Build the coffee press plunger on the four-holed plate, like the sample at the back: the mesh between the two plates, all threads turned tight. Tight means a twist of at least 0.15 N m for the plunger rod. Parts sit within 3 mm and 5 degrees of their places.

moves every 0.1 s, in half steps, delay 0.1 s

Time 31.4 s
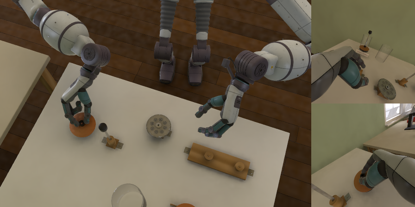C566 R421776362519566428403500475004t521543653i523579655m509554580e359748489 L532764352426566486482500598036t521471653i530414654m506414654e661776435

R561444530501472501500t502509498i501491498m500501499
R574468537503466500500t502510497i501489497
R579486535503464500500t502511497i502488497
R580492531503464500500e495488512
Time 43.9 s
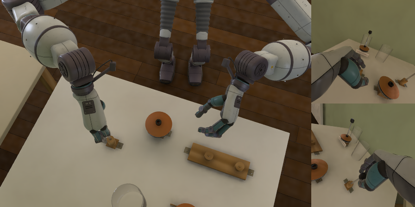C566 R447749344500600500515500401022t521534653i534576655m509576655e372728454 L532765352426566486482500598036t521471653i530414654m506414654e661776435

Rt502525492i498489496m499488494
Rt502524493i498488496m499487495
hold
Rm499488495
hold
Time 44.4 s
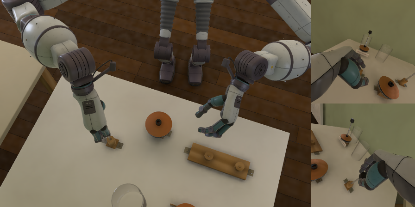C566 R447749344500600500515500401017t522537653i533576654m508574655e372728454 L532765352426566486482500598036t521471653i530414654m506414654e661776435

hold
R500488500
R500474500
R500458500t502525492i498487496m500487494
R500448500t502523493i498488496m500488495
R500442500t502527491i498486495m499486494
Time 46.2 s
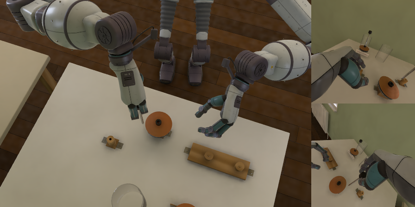C566 R483723354500600500515500401016t522538653i533576655m508574655e389712435 L532764352426566486482500598036t521471653i530414654m506414654e661776435

R552502514
R532504509e518490486
R517506505
R506504502500498500500
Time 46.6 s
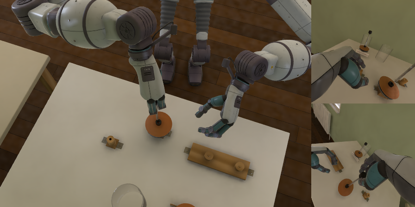C566 R492723356500600500515500401016t522538653i533576655m508574655e393711432 L532765352426566486482500598036t521471653i530414654m506414654e661776435

Rt502532488i497482493
hold
hold
hold
R499508499
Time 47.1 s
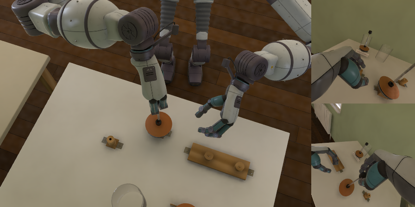C566 R493724356500600500515500401016t522538653i533576655m508574655e393711431 L532765352426566486482500598036t521471653i530414654m506414654e661776435

R497516495
R497518495
R499514499
R501512501
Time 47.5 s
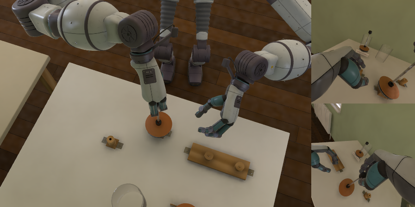C566 R492726356500600500515500401016t522538653i533576654m508574655e393713432 L532765352426566486482500598036t521471653i530414654m506414654e661776435

R501512501
R500512500
R499512499
R499510499
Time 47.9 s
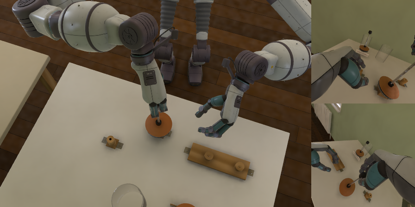C566 R493729356500600500515500401016t522538653i533576654m508574655e392714432 L532765352426566486482500598036t521471653i530414654m506414654e661776435

R500508500
R500506500
R500506500
hold
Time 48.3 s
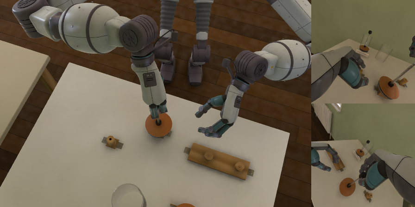C566 R492731356500600500515500401016t522538653i533576654m508574655e392715432 L532765352426566486482500598036t521471653i530414654m506414654e661776435

hold
hold
R499506501t501532488
R499512501
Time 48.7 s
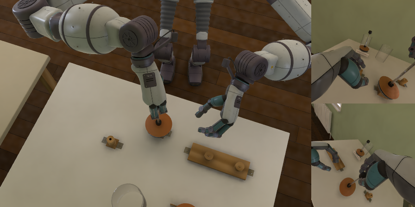C566 R492732356500600500515500401016t521538653i533576654m508574655e392715432 L532765352426566486482500598036t521471653i530414654m506414654e661776435

R499520501
R500520500
R500518500
R500512500
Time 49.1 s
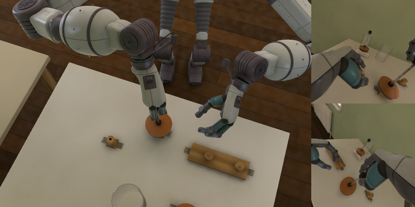C566 R492735356500600500515500401016t521538653i533575654m508574655e391717432 L532765352426566486482500598036t521471653i530414654m506414654e661776435

R500510500
R500510500
R500508500
R500506500
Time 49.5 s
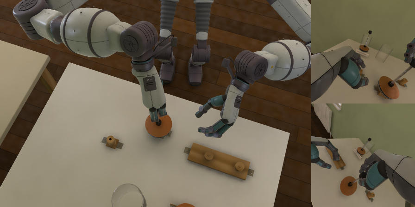C566 R492738356500600500515500401016t521538653i533575654m508574655e391718433 L532765352426566486482500598036t521471653i530414654m506414654e661776435

R500504500
hold
hold
hold
R500502500500508500500t501526491i498486495m500486493
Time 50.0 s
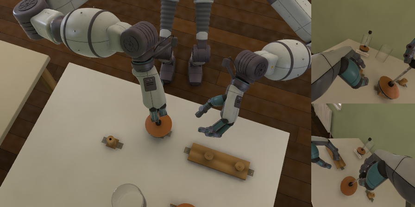C566 R492738356500600500515500401016t521538653i533575654m508574655e391719433 L532764352426566486482500598036t521471653i530414654m506414654e661776435

R500502500500522500500t500521494i498488496m500488495
R500504500501556501500t500518495i499490497m500490496
R500504500501588501500t499515496i499491497m500491496
R501504499500606503500t500514496i499492497m500492496e572456446
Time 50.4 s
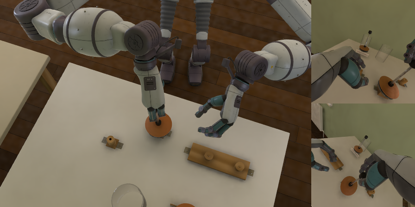C566 R492738356501600500489500401017t520537653i534575654m509574655e396715428 L532764352426566486482500598036t521471653i530414654m506414654e661776435

R503504500500608503500t500513497i498493498m500493497e579422453 Le500502500
R501504501500606503500i498494498e584388465
R500502503500604506500t501512497e587362481
R499502504502604504500e597350493
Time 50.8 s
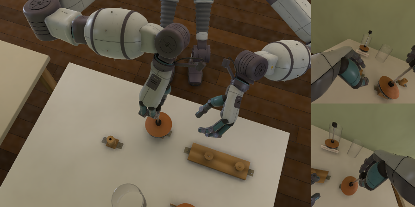C566 R492738356502600500424501435018t519536653i533575654m509575654e412696421 L532765352426566486482500598036t521471653i530414654m506414654e661776435

R499502501502610504500m500493498e606354501
R497502500502614504500t502512497i499495498e613378502
R500502500500614503500e609406501
R500502500500614503500m500494497e596438497
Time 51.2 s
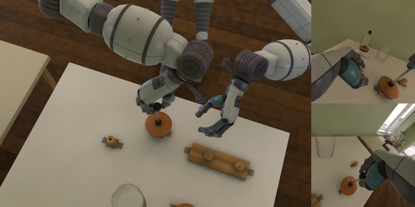C566 R492738357501600500400501496018t520536653i533574654m509574655e428675421 L532764352426566486482500598036t521471653i530414654m506414654e661776435

R500502500501614501500e576462496
R500502497501614501500e553490488
R500502497500614500500
R501502499501614499500
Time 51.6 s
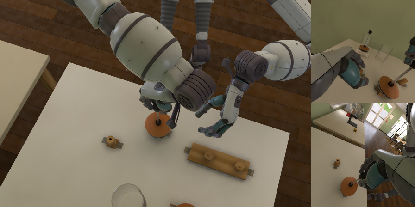C566 R493738357500600499428501570018t520536653i534575654m510575654e443666421 L532764352426566486482500598036t521471653i530414654m506414654e661776435

R501502499501614499500e479518497
R501500499501612499500
R500500497500610497500
R500502497501610496500e403534518
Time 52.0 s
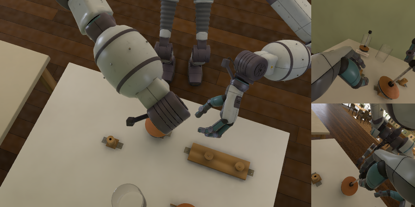C566 R493738356498600499511501599018t520536653i534575654m510575654e437669421 L532765352426566486482500598036t521471653i530414654m506414654e661776435

R499502499501612496500t503512498e371560525
R496502499498614496500e360564536
R496502499498614496500e372536557
R499502499498614496500
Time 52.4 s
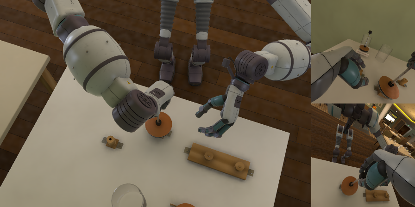C566 R493738356498600500578502562018t521536653i534575654m510575654e413677428 L532765352426566486482500598036t521471653i530414654m506414654e661776435

R499502499498614496500
R499502499496598496500t501506498i499496499m500496499
R496502499496562496500t500501500i500499500m500499500
R497502500496530496500t500499500i500501500m500501500e475494528
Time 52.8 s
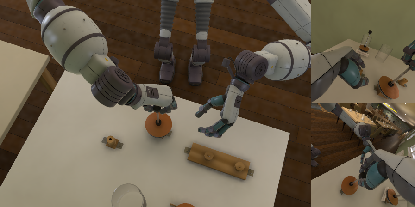C566 R493738356498600501600502494019t521536653i534576654m510575654e402670442 L532764352426566486482500598036t521471653i530414654m506414654e661776435

R497500500e478512513
R496498502499498499500t500499500i500501500m500501500e483522501
R497498503499488499500i500501500m500501500e490528491
R499500501500472500500t500496500i500504500m500505500e497544473
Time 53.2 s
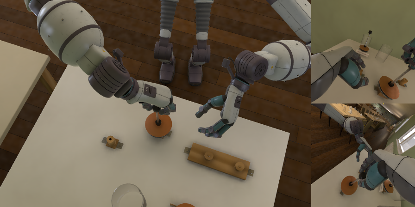C566 R492738356500600500599500488022t521534654i534578654m510577655e398673442 L532765352426566486482500598036t521471653i530414654m506414654e661776435

R501500499500448500500i500507500m500509500
R500502497501428499500t500498499i500505500m499509499
R503502497503412500500m499505499
R503500497501398501500t500501500m499500500
